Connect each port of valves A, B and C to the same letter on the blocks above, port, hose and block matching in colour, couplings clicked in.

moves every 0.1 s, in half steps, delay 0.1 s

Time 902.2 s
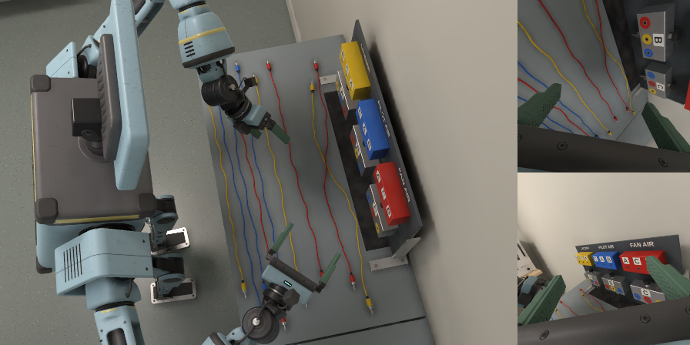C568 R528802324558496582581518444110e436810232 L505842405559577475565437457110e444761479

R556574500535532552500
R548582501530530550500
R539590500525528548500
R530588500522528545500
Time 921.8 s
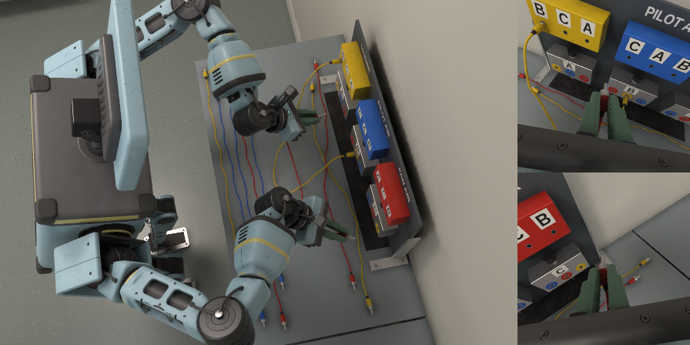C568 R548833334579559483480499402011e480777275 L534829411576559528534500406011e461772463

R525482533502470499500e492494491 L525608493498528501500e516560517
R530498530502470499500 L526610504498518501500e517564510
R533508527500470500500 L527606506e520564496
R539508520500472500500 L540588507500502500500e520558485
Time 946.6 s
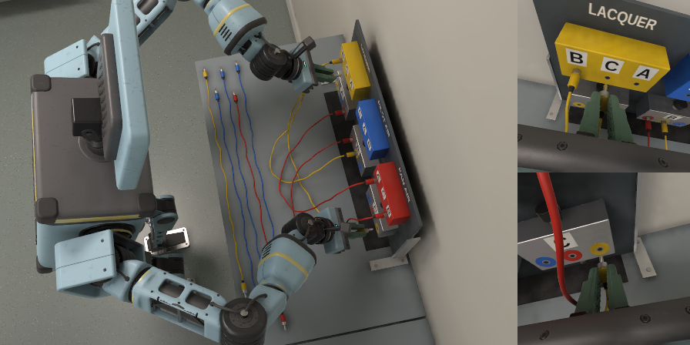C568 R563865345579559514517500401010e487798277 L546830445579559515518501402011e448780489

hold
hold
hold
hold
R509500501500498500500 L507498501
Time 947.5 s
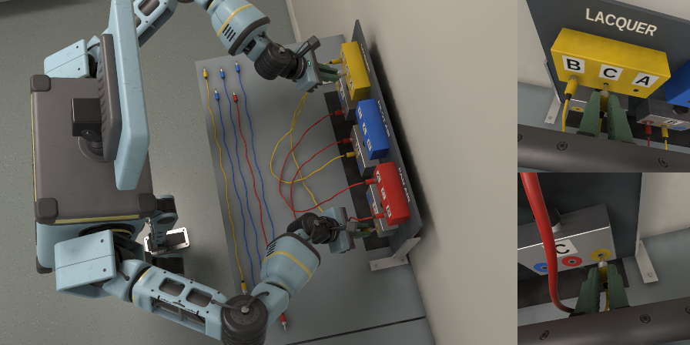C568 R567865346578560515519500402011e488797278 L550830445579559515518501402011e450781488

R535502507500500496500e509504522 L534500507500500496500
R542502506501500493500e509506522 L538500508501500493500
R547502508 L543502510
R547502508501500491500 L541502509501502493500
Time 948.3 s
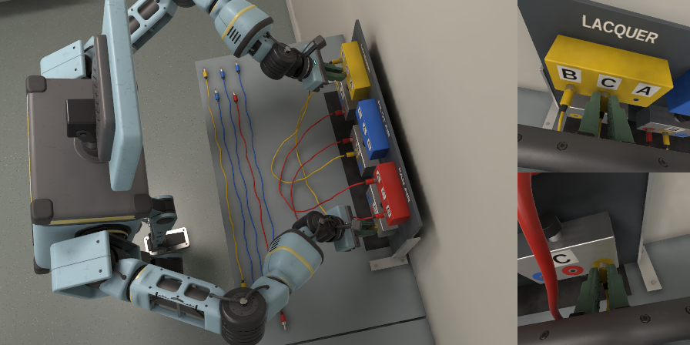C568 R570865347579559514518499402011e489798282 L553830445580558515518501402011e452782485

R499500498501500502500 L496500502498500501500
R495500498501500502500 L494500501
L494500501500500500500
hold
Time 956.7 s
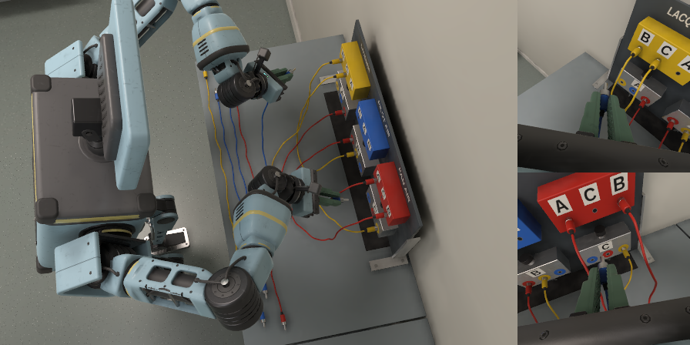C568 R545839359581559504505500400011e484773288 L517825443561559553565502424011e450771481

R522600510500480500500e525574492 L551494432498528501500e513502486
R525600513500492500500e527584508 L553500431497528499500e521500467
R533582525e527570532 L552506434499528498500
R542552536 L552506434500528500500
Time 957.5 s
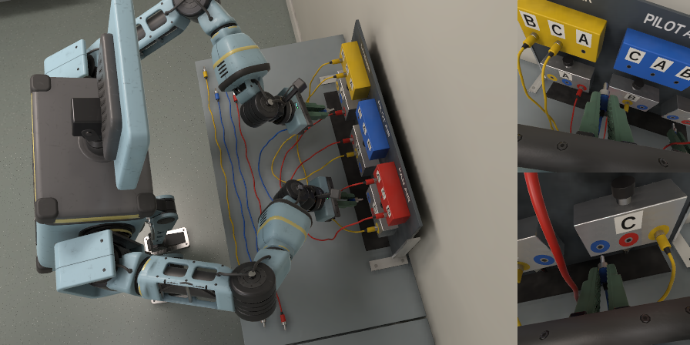C568 R559865367579559514518500402011e493795295 L541827414577559524529501404011e460775467

L556518484499518498500
L542510502499508498500
L522504506
hold
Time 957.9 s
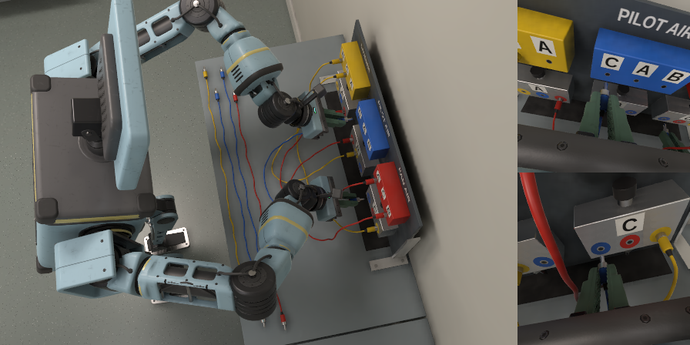C568 R559866367579559514518500402011e493795296 L552831411579559515518500402011e464780465

L500498500500500500500
hold
hold
hold
R509500501501498502500 L507500501
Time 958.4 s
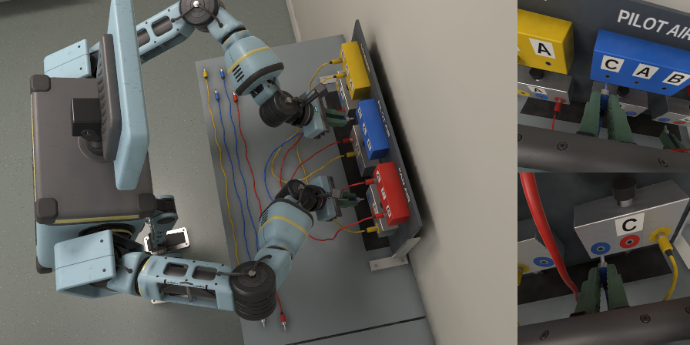C568 R559865367579559514518500402011e493795296 L552830411579559515518500402011e464781465

R516500502501494502500 L514500503
R521500504 L520502502
R524500505 L524502505
R528500505499500498500 L528500505
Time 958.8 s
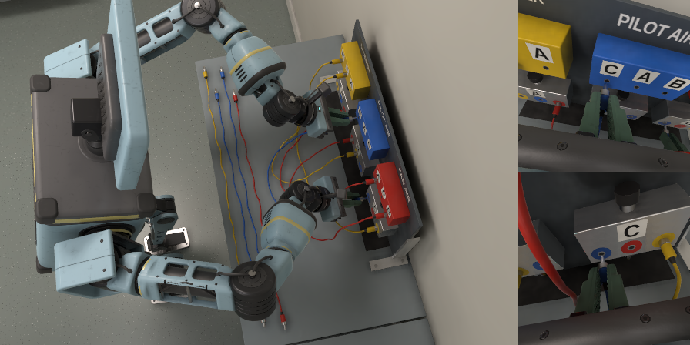C568 R562865368579560516520500402011e493795296 L554830412579559515518500402011e464781464

R533500505500500496500 L534500507500500496500
R540502507501500493500 L541502509501500493500e505504487
R544502507501500493500 L543502510502502490500e506506489
R544502507501500493500 L543502510
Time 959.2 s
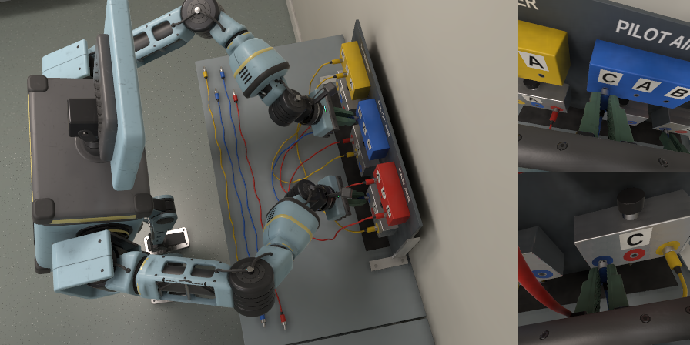C568 R565866368579559516520500402011e493797298 L557830412579559515518501402011e465783461

R538502508 L536502508
L539502509
R535502507 L534502509
R517500504501500497500 L515502504499500498500
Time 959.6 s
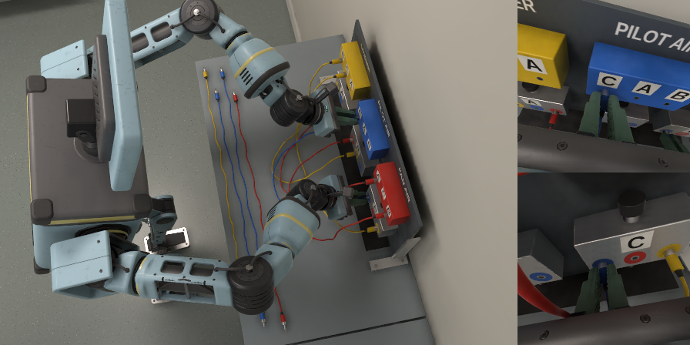C568 R566866368579559516520499402011e494797299 L558830412580558515518501402011e466783461

R497500499501500502500 L498500501498500501500
R493500499501498502500 L494500501
L494500501500500500500
hold
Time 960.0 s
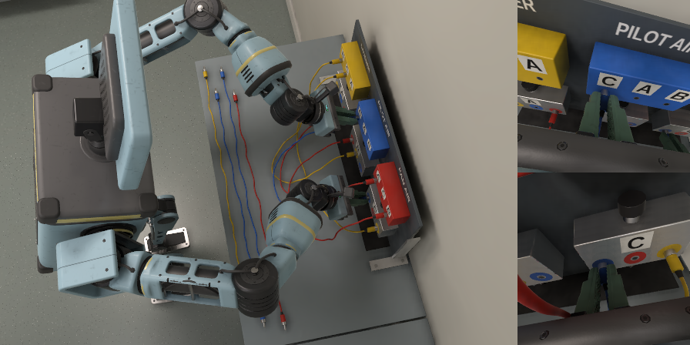C568 R566866368579559516521500402011e494796297 L558830412580559514518500402011e465782462

hold
R496500500500500500510 L496500500501500502510
L494500501
hold
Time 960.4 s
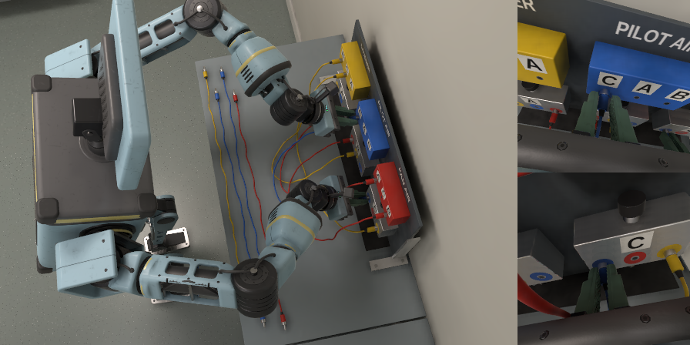C568 R566866368579559517521500402011e493796297 L558831412579559514517501402021e465782462

hold
hold
hold
R490492498 L490494498
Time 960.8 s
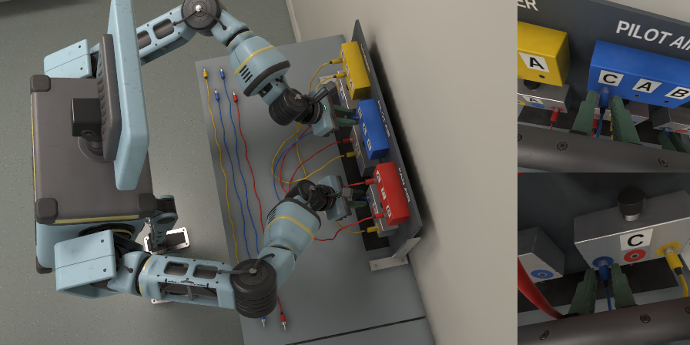C568 R565865368579559517521500402021e493796297 L557830412579559514518501402021e465782462

R469478494 L472480495
R443466490e488464472 L446466497500494500500
R419462485 L425460502500484500500
R411468481498506501500 L412470518500474500500
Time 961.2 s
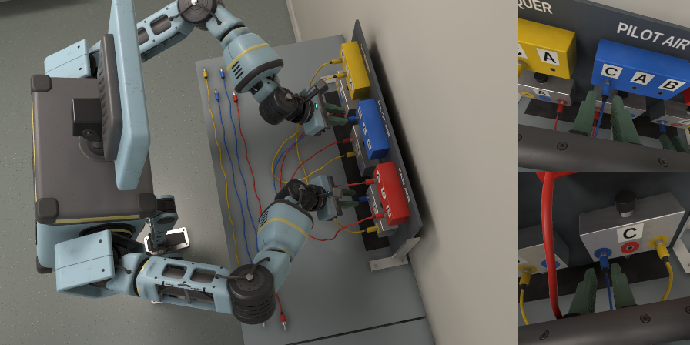C568 R557860367579559517521500402021e492792293 L549825412579559517521501402021e463778464

R413480479499516503500 L409488537500468500500e478466514
R420488480500526500500 L413506550500464500500
R427492477500532500500 L417520560501462502500
R434492472498536501500 L419528565503464501500
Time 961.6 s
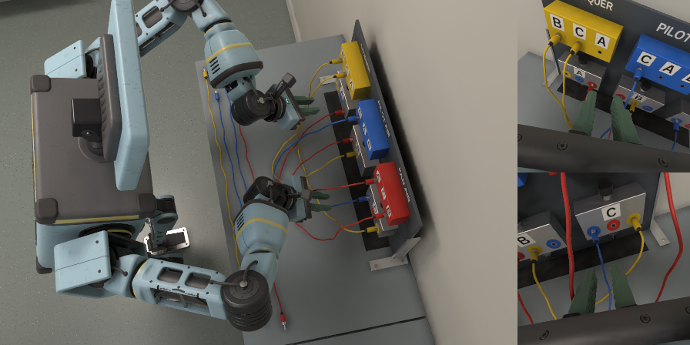C568 R538856362580559506507500400021e490788289 L530824420573559535543500410021e458772468

R436492467498538501500e504488531 L423532568503464501500
R434494463500538500500 L423536568500464500500
R437496460500538500500 L423538568500464500500
R438496457498538501500 L424540567501464502500e491510524
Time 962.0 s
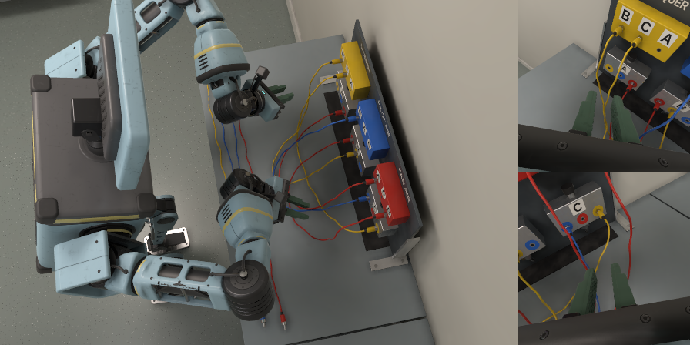C568 R524854355579559484481500402021e491786294 L513830435562559552565500424021e456772474

R439496454498538501500 L425540565501464502500e488496514
R439498454500538500500e501486528 L425540563500464500500e489492509
R439504454500538500500e496468537 L421544560500464500500e492502512
R437508455498538501500e494464542 L420546558501464502500e494498507
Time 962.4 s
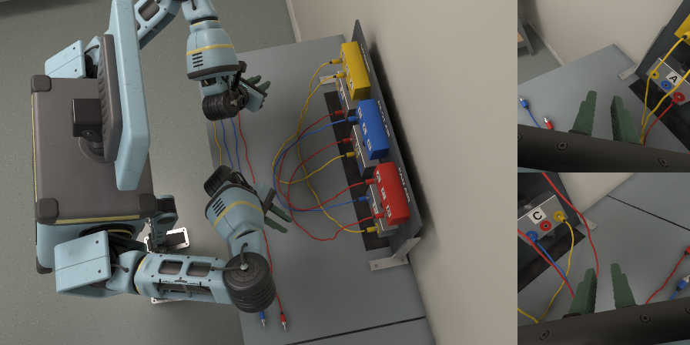C568 R511853345572559464455500411021e491786298 L497839448546558567582500443021e453772478

R437516455498538501500e497472543 L422550557501464502500e497506508
R440524456500538500500e497480543 L424550552500464500500
R442530457500538500500e496484545 L423552548500464500500e500516511
R446536460498538501500e498494542 L423556544501464502500e504544520
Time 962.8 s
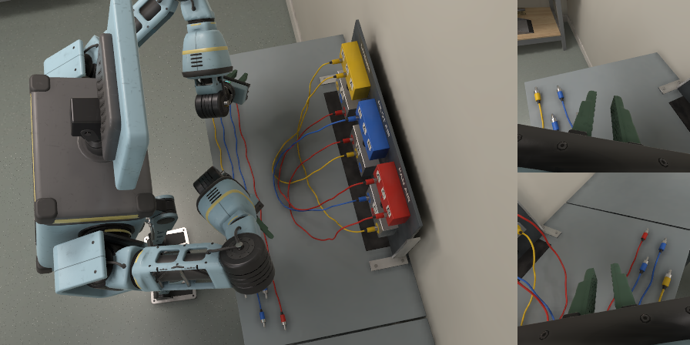C568 R498856335560559445432500426021e490779307 L481849460527558577594500466021e452774481

R447544462498538501500e502508540 L423560539501464502500e505562533
R451546467500538500500e506516534 L427562538500466500500
R452550470500538500500 L428564535502466499500
R458554472500538500500 L433568531500466500500
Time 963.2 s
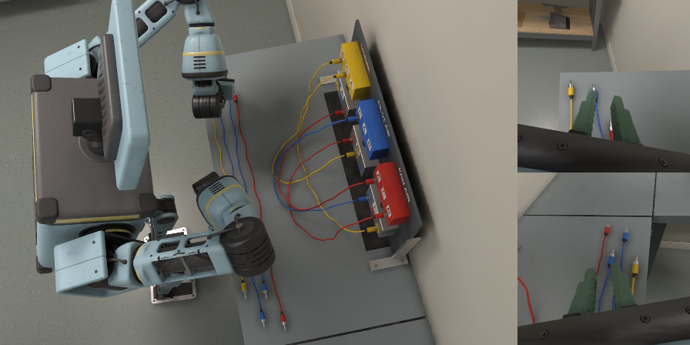C568 R487866327542558430415500448021e491780315 L464863469507558581600500492021e452784487

R464558476500536500500 L445572524500466500500
R474558485500532500500 L461568517500470500500
R486552493500528500500 L480554509501478502500
R495536498501520502500 L494534501500488500500
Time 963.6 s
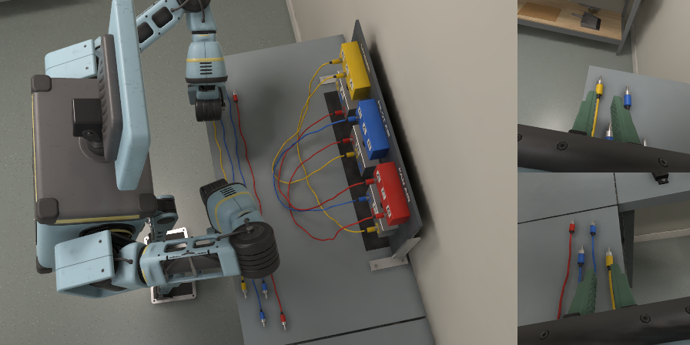C568 R480878323524557422404500471021e494792317 L454877474488558581599500515021e452797490

R499516498 L499516498
hold
hold
hold
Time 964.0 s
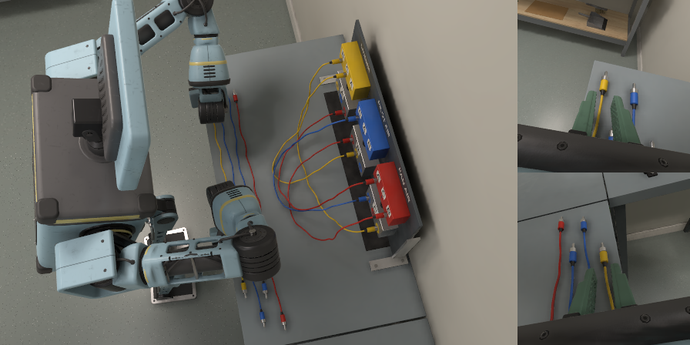C568 R479881323518558420403500477021e495796316 L453881474485558580598500518021e453801490

R504506483 L498504516
R507510465499500498500 L495510533
R508514457 L491514541501500502500
R509518459 L491516541e480496519
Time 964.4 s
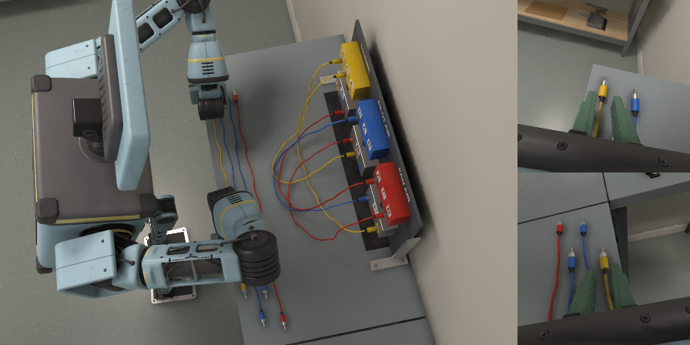C568 R480883318519557420403500477021e495796313 L453882479485558580598500518021e451801492

R507518465 L494518531
R507516475500500500496 L496516521
R502514488 L496512511
R497508497 L500506504
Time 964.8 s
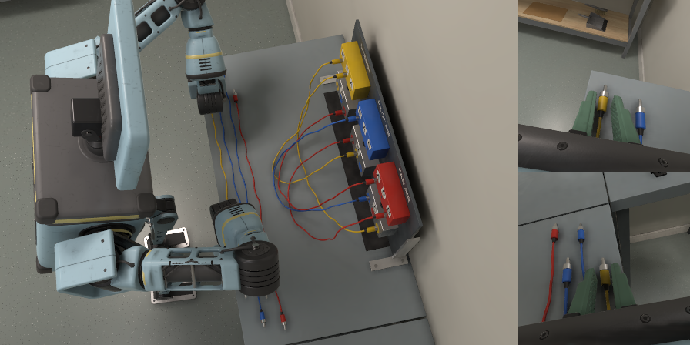C568 R482886311519557420403500477017e495798308 L451886485485557581598501518021e448801496

R497508499 L502508499
R500508500 L502510499
R500506500
hold
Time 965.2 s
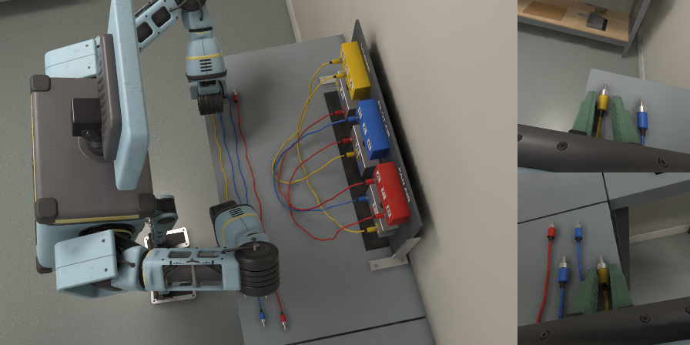C568 R481888311519557420403500477017e495799308 L452887485485557581598501518021e448802496

R500502500500500500483 L500500500500500500479
hold
hold
L500500500
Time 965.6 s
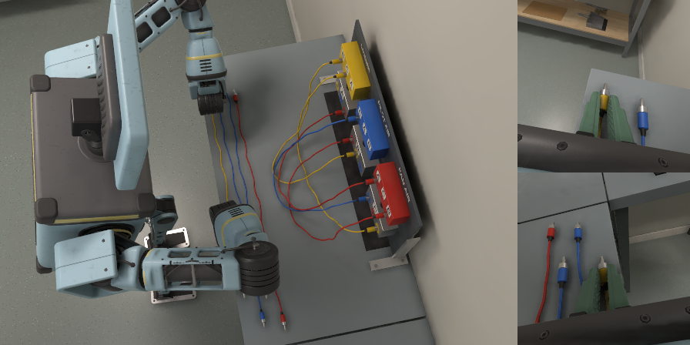C568 R481888311519557420403500477011e495800308 L452887485485557581598501518011e448803496

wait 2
R502482506502498499500 L503478497500502500500
R504460509502496499500 L508454492500508500500
R513436516504488498500e490440498 L521434489500520500500
R525422524506480498500e485424496 L535426485498530501500
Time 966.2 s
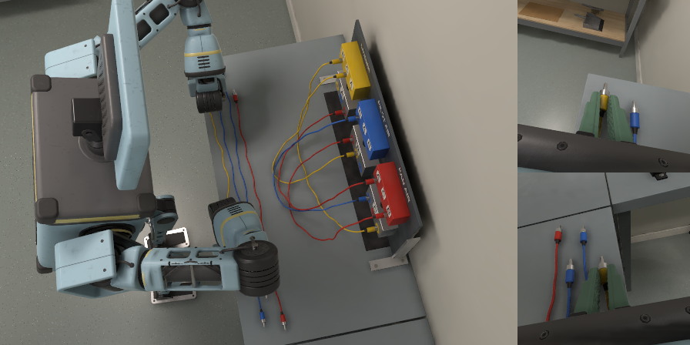C568 R482882313521558421403501475011e494796308 L453881484488557581599501514011e447799496

R537418536507474495500e481424497 L552424484498536501500
R544422546507472495500e480430500 L562430487500538500500
R547430558507472495500e478438505 L571436487500538500500e495464493
R546434567508472494500e479444511 L576442485500538500500e487448490
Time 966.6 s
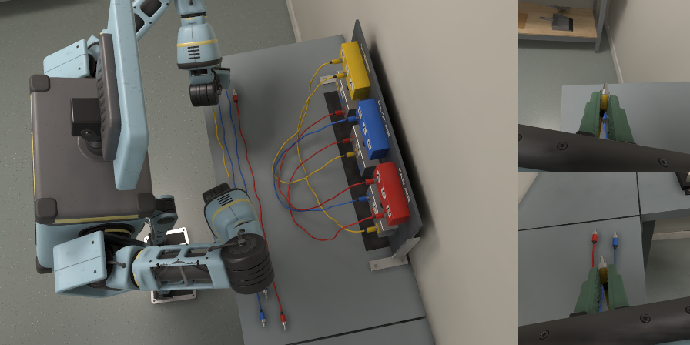C568 R490865321537561430410506457011e491780307 L464865481510558581599501487011e445786495

R544440572508470494500 L577448487500538500500e485448491
R544438577508470494500 L581444485499538498500
R541444576507472497500 L581452485498538501500e472484516
R542442578507472495500 L583450486497538499500e468502527
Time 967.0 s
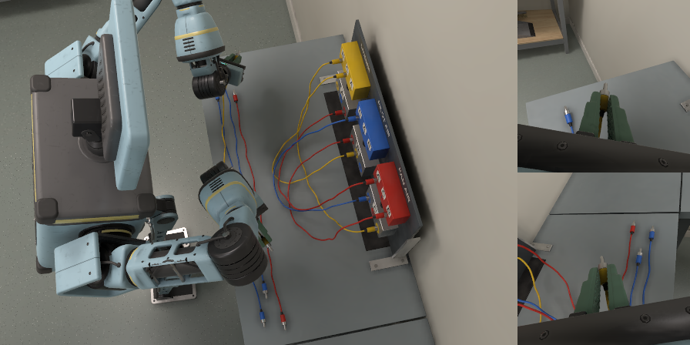C568 R500852337553563444422511439011e486769309 L481853477532558575592501460011e441776494

R541444580508470494500 L583454486499538498500e474514526
R540446583508470494500 L584456483499538498500e478516525
R540448583508472494500 L585460481500538500500e485524522
R541450585509472496500 L587466480500538500500e490522517
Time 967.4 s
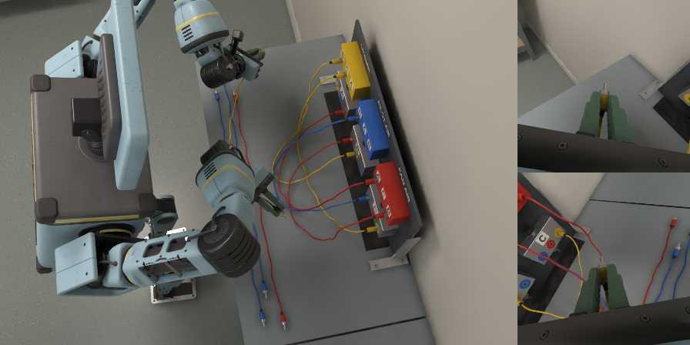C568 R509840355566564460437518425011e483763312 L499843474551559563577501436011e436778499

R540454587509470496500 L589478475500538500500
R540460587508470494500 L590490470499540498500
R539464590508472494500 L585512466499540498500
R538468595508472494500e497500529 L576536465498538501500
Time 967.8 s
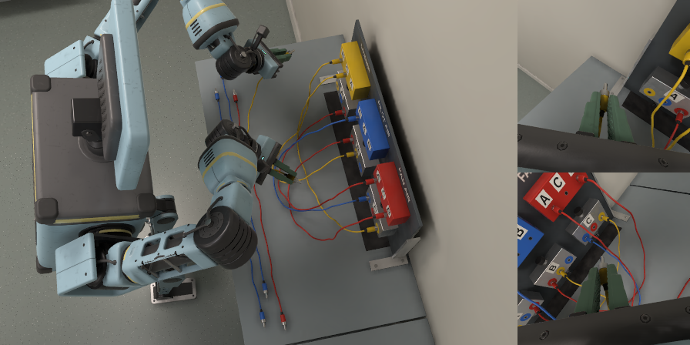C568 R518830373574563479455525414011e481760315 L519839468567559546556501417011e436781500

R537474597508470494500e498502531 L564558466498538501500
R537482597508470494500 L552572469498538501500
R536492600508470494500 L539582474498538501500e511552506
R535500602509470496500 L532586478498534501500e510568509
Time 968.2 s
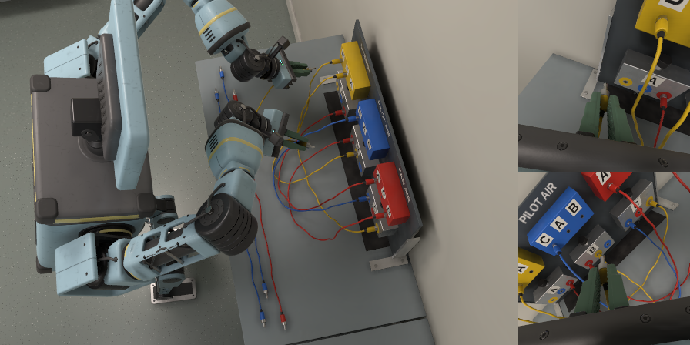C568 R526825395579561499475531408011e481762322 L532851461576559525531501405011e441787499

R533504603509472496500 L537570475497520499500e525554492
R534510601508472494500 L546546471498508501500
R536512598508470494500 L543520477
R538518595509470496500e509544542 L529510492
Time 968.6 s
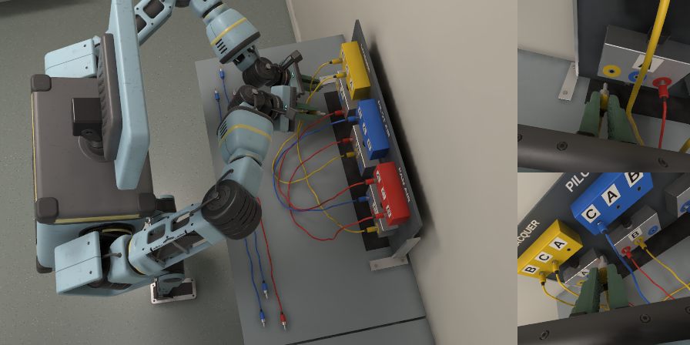C568 R533826417579558519496537407011e483768332 L541863455579560515518501402011e446797497

R544520581509472496500e510544533 L514504503
R550524561507476495500e511544519
R549522533505484496500e510536513
R540512513
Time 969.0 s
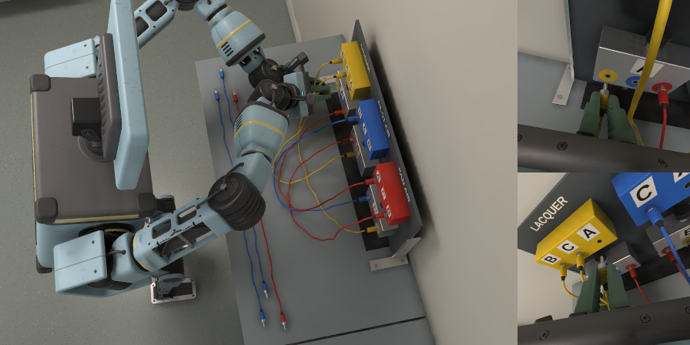C568 R543831433575554537514541410011e485778339 L544864455579560515518500402011e449797494

R521502504503498501500
R504504500
L500500500
hold
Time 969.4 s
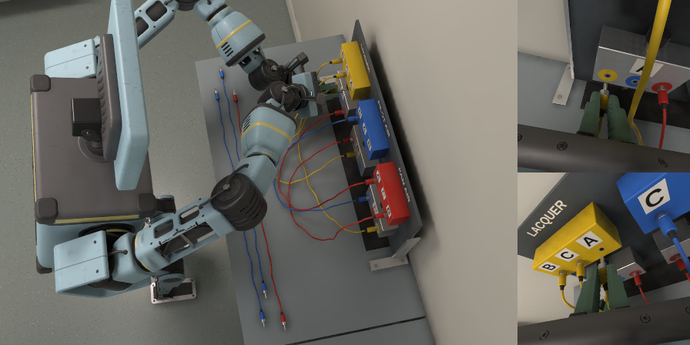C568 R547831434575554539516543411011e486781340 L544864455579560515518500402011e449797494

hold
hold
hold
hold
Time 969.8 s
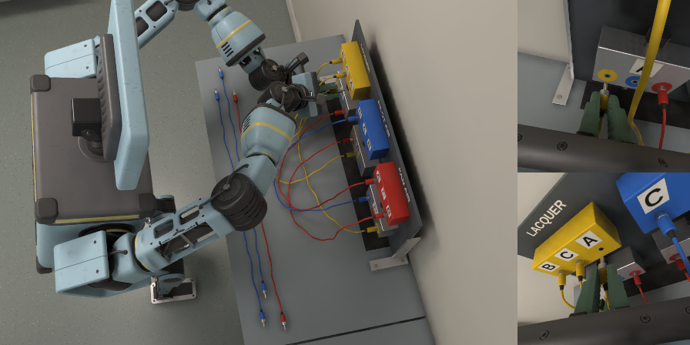C568 R547832433575554539516543411011e486781340 L544864455579560515518500402011e449797494

hold
R509500501499498498500 L509500501
R518502501499496498500 L519500503
R522502501 L523500503
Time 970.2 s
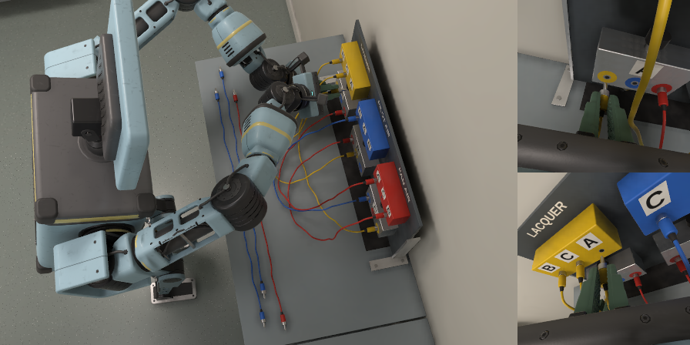C568 R548831434575553540517542411011e486781340 L545864455579560515518500402011e449797494

R525500502 L523500503
R529500507502500499500 L528500505501502497500
R535500507503502497500 L534500507502500495500
R543500508501502493500 L543502510501500493500
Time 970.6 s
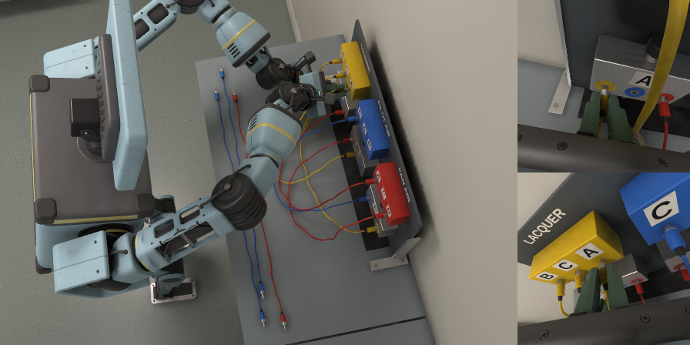C568 R552832434574554540518543411011e486784341 L549864456579560514517501402011e451798492

R544502507501502493500 L543502510501500491500
R545502509503502492500 L546502511
R545502509
hold
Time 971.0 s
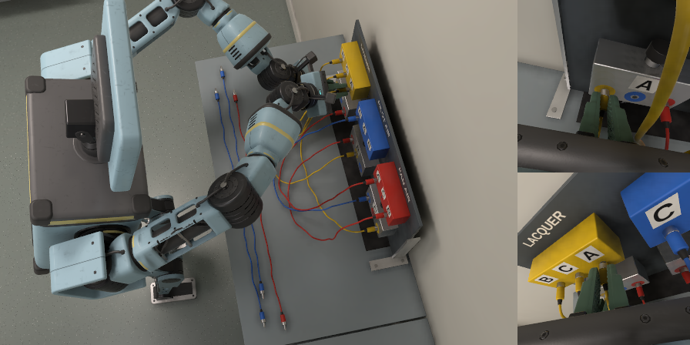C568 R553832435575553539517542411011e486786343 L551864456580558515518501402011e452799490

R535500507 L534500509
R516500502502500499500 L517500504499500498500
R497500499501498502500 L498498501499500503500
R494500496501498502500 L493500499
